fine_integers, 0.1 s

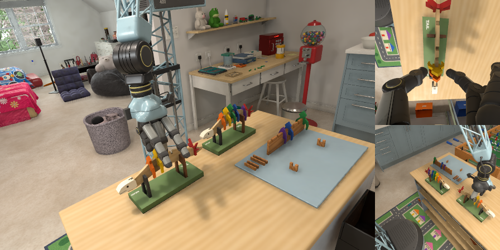R 642 -494 165, 9 -1 -100, 100 -4 9, 44, tips 0 -36 176, 30 122 159, 0 31 178, -30 122 159. Camera 1201 -792 542, -71 55 -44, 65 75 -10
64223,-49377,16519,22137,21357,915,4408,0,-3600,17609,3034,12213,15907,0,3138,17828,-3034,12193,15900

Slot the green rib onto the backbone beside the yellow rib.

64467,-48477,20505,22149,21368,903,4334,0,-3387,17597,3034,12432,15771,0,3233,17843,-3034,12336,15780
